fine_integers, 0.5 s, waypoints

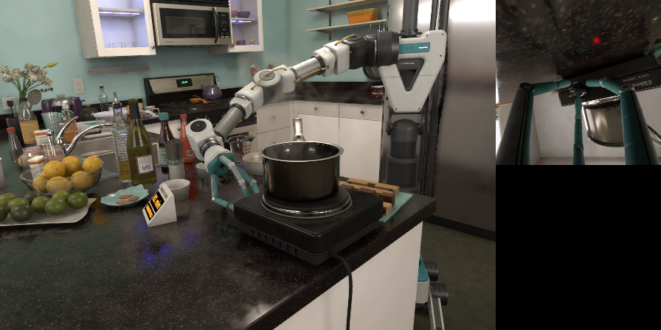R 760 -449 44, 63 64 -44, -29 72 63, 38, tips 0 -25 199, 21 12 199, -23 14 199. Base. Camera 1526 -219 371, -92 -27 -28, -27 96 -5
76046,-44901,4381,-95,21750,9585,3832,0,-2516,19922,2127,1246,19927,-2314,1367,19928,0,0,0

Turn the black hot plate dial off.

73286,-51915,9804,-721,22689,7424,3764,0,-2581,19933,2101,1223,19932,-2183,1253,19934,5,-13,-1
